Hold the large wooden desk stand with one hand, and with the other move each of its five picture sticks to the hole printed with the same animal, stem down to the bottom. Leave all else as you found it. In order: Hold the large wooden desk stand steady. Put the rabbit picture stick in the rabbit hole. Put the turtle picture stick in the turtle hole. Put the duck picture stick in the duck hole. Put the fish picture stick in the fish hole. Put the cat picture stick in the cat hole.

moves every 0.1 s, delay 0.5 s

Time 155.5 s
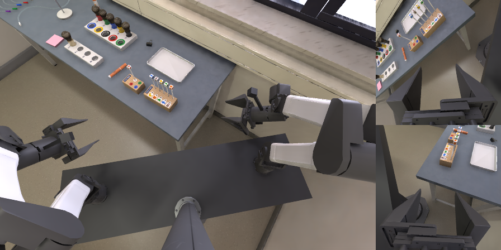C568 R537643316424559529529491595075 L418632293532573560539548421075

hold
R499502502502498497500 L499501504500502502500
R496505506506494494500 L499502510499506506500
R493508508511489489500 L501503517499511510500
R491511511515485485500 L504504525500517515500
R490511515520482482500 L505502531501520519500
R488510517523480480500 L505501534503522521500
R488510517524479480500 L506501534504523522500
R487511516525478480500 L507502533505524521500
R487512516525478481500 L508503532506525521500
R487512516525478481500 L509504532507526521500
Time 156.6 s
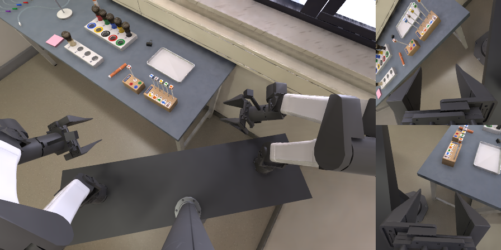C568 R535645316425561525521486597075 L421633296536575556528548417075

R487513516525478481500 L510504532507528521500
R487512516525478482500 L511503534507528521500
R487512517525478482500 L511502535508529521500
R487512517525478483500 L511502536508529521500
R486512517525478483500 L512503535508529521500
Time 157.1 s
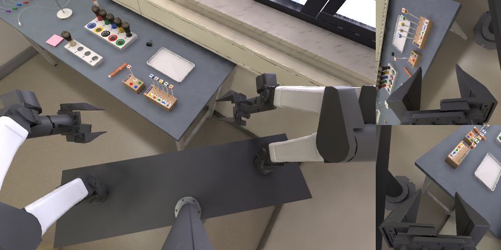C568 R529648319431569522494464593075 L427634305536580548495553415075

R486511517525478483500 L512503535508529520500
R485511518525478484500 L513504532508530520500
R485510519526478484500 L513504529507530519500
R484510519526478485500 L514505528506531519500
R483510519526478485500 L514505527506531518500
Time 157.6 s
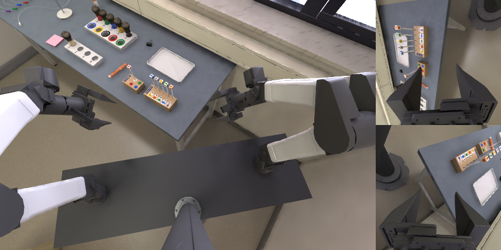C568 R524651321438575522466448579075 L433636314535584541460553425075

R482510519526478485500 L514505527506531518500
R482509520527478485500 L514506526506530518500
R482509521527478486500 L514506525506530517500
R482508521527479486500 L515506526506530517500
R482508521527479487500 L515506527506531517500
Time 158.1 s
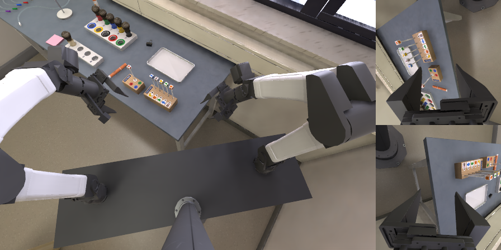C568 R518655324444579525441441555075 L440637324532587537431548447075

R481508521527479487500 L515506528506531517460
R481508521527478487500 L515507528507531517460
R480507522528478487500 L514507527507531517460
R479506523528478487500 L514507527507531517470
R479506523529479488500 L513506527507531516500
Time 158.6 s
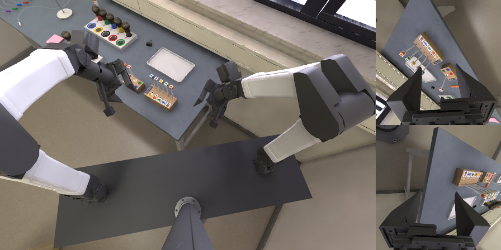C568 R512659326448580530423441525075 L446638333529589534411538475075

R478505523529479488500 L514506528507531516500
R476505523529479489500 L514507528508531516500
R476505523529479489500 L515508527508531516500
R475504524529479489500 L516508526507530515500
R475503524529480490500 L515508525507528514500
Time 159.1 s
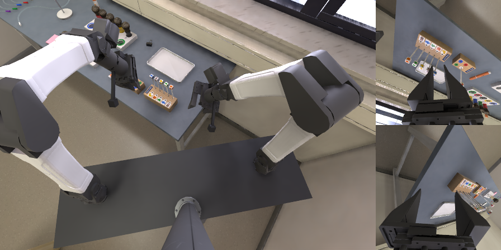C568 R506662329451579537414450493075 L453639342526591533403525507024

R475503524530480490500 L513507523506524512500
R474503523530481490500 L509506517505519510500
R474503522529481491500 L505505511
R474502520527483492500 L503504507501509506500
R476501518524485493500
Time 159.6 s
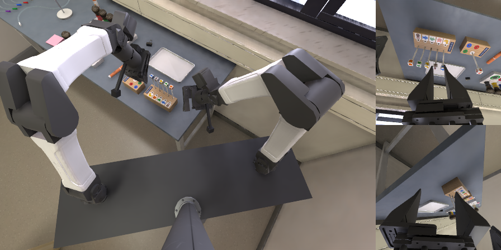C568 R500666332451575545414467462075 L459640351524591535408509538024

R480499516520489495500
R484497514515492497500
R488497512
R491496510
hold
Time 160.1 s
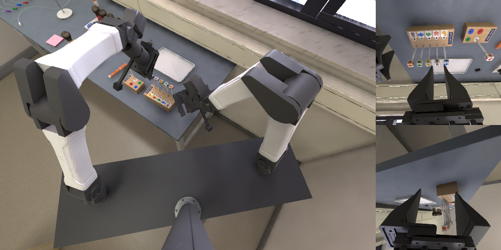C568 R494670335449568553421489439075 L462641356523590536416500554024

hold
R494499505 L502505502
R494505499503497502500 L508507506500502500500
R492509495504494504500 L513509511502502498500
R484506498509492509500 L517513515503503497500
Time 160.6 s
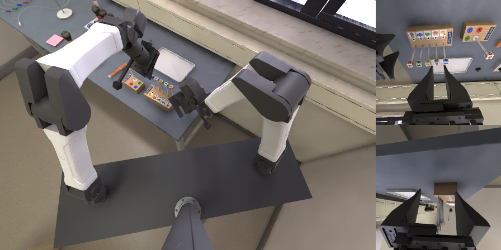C568 R491670337448564557426499432075 L462641357523591536417499555024

R477501500514491513500 L519516519504503497500
R473499501516490515500 L520517522505503496500
R470495503518490516500 L520516522
R471491505517491516500 L519514521505503497500
R476491504515492514500 L518512518
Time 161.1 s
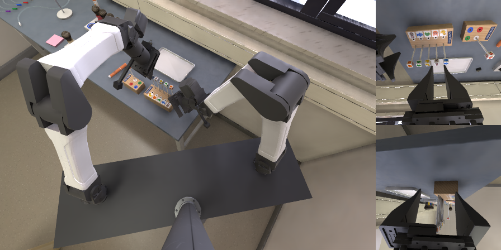C568 R490670338446561558427500432075 L462641357523591536417499555024

R482494502 L516508516
R487498501 L514506513
L511504511503502498500
R494501498503497502500
hold
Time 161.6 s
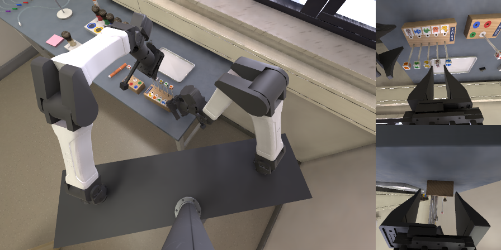C568 R483672339435546560433502426075 L466647361525589537418499557024

hold
R497499507502500502500
R498498515502502502500
R498502514501498500500
R496506511500493498500
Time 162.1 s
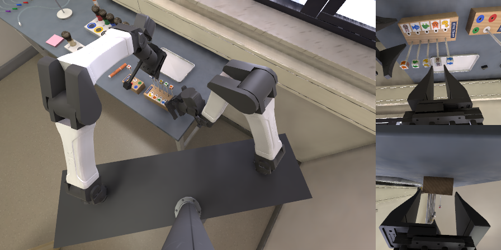C568 R480671340431538561434503425075 L468648363526588539418499558024

R494506509501487497500
R492508505501483496500
R492511502501482495500
R493512500500484495500
R495508499500490497500
R497505499500495498500
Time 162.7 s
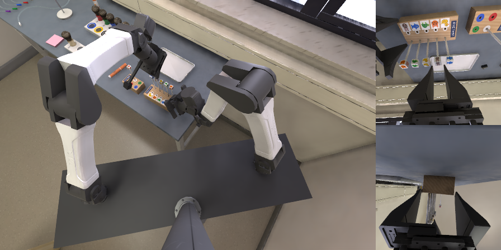C568 R480670342430536562434503425075 L468648364526588539418499558024

R499504498499498499500
hold
R500504499499499499487
hold
hold
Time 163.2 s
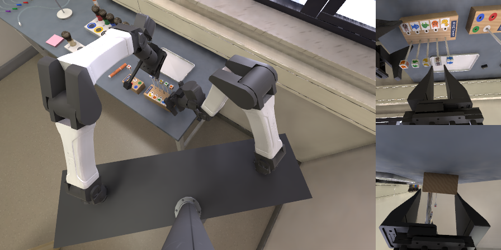C568 R478670345423535553445505416075 L468648364526588539418499558024

hold
hold
hold
hold
hold
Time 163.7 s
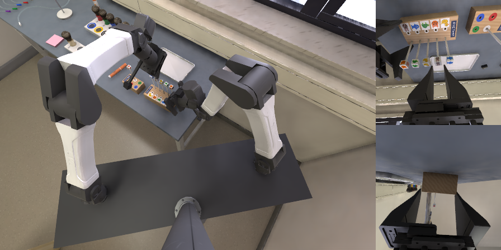C568 R478670344422535552446506416075 L468648364526588539418499558024

R500504500499500499490 L502516501498500500500
L498528498496498501500
L499528501497498500500
L501527505499498500500
L502527504
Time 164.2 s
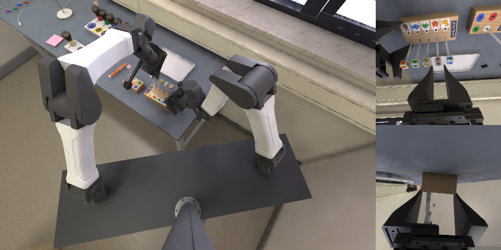C568 R478670344422535552447505416070 L468648364526588539418499558024

L502525504498498500497
L501516503499499500496
L500510501499499500497
L500507499
L500506499499500500497
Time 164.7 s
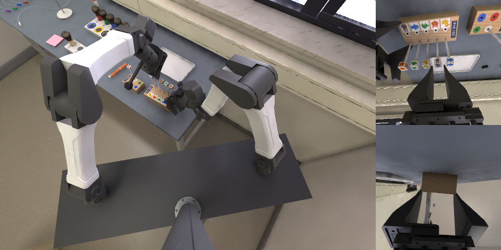C568 R478670344422535552447505416069 L468650364526588539418499557024

hold
L500506499499500500497
hold
hold
L501501501498500501500
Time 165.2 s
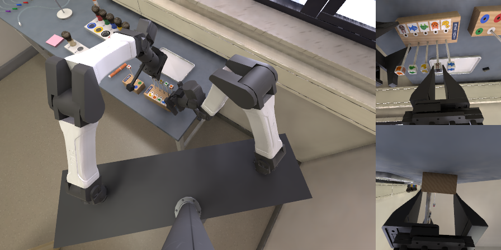C568 R478670344422535552447505416069 L469653365526588539418499557018

L502494501
L502473501499500501500
L501454499500500500500
L498448499501500499500
L495453497502500498500
L494468491503500498500
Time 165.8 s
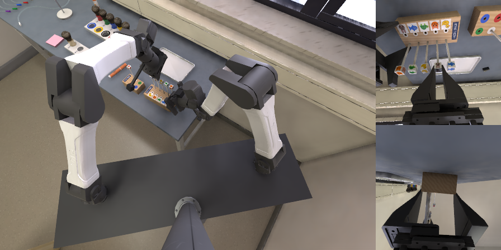C568 R478670344422535552447505416069 L469653365526588539418499557015

L496481483503500498500
L503484473505500498500
L511488465506500498500
L523492466506499498500
L533494470505498498500
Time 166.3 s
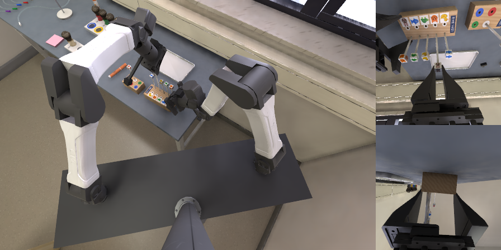C568 R478670344422535552447505416069 L469643366526588540418499557015

L540491478506498497500
L539492485
L530507488502496499500
L521520489499496501500
L515519493
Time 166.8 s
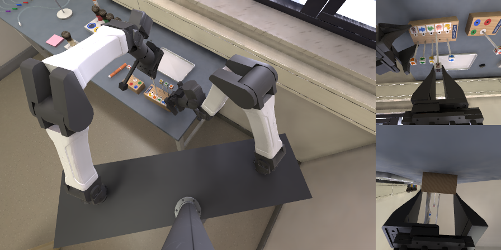C568 R478670344422535552447505416069 L468641357526588539418499557015

L510514496499497501500
L505507499500498500500
L502503501500499500500
L500502501500500500500
hold
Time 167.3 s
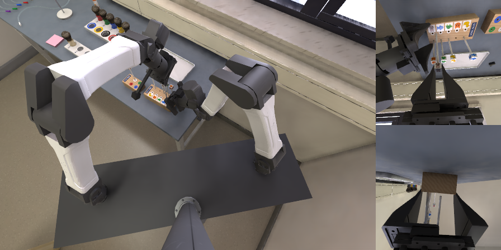C568 R478670344422535552447505416069 L480642349527587540418499558015

hold
L502499504501499498500
L504496507502498497500
L503495506
L503496504502499498500
hold
L502496503501500499500
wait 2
L501507502499500500500
L499516501497500502500
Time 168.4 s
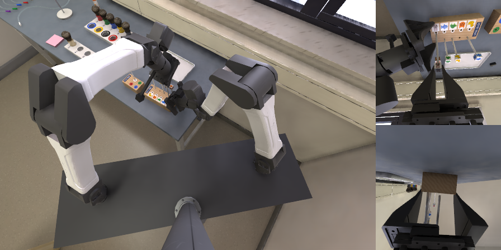C568 R478670344422535552447505416069 L482642348527587541417500556015

L499520500496500502500
L499521500
L499521500495500503500
L499517500
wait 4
L500509497500502502500
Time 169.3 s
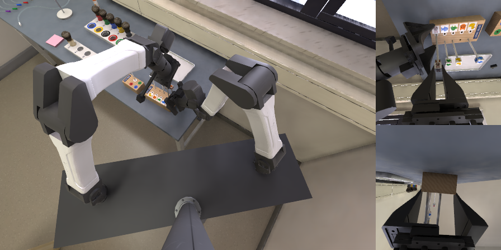C568 R478670344422535552447505416069 L482646348526588539417500556015

L501511495501503502500
L500514499503502501500
L499517504505501500500
L499517503504500499500
L500514501
L501510501503500500500
hold
